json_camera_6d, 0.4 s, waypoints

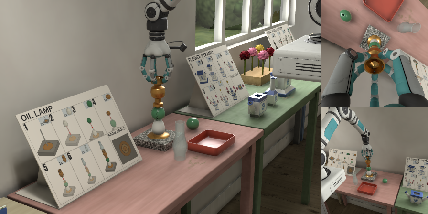R -10 -110 1806, 2 96 29, -83 18 -53, 44, tips 0 -30 146, 29 -10 146, 17 24 147, -18 25 146, -29 -10 146. Camera 687, -1 -96 -29
{"arm": {"position": [-0.010, -0.110, 1.806], "rotation": [0.561, 0.233, -0.794, -0.828, 0.175, -0.533], "gripper": 0.044, "thumb": [0.000, -0.030, 0.146], "index": [0.029, -0.010, 0.146], "middle": [0.017, 0.024, 0.147], "ring": [-0.018, 0.025, 0.146], "little": [-0.029, -0.010, 0.146]}}

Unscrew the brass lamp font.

{"arm": {"position": [-0.011, -0.112, 1.805], "rotation": [0.990, 0.028, -0.141, -0.143, 0.290, -0.946], "gripper": 0.030, "thumb": [0.000, -0.010, 0.137], "index": [0.003, -0.001, 0.132], "middle": [0.001, 0.000, 0.131], "ring": [-0.002, 0.003, 0.132], "little": [-0.004, 0.000, 0.133]}}
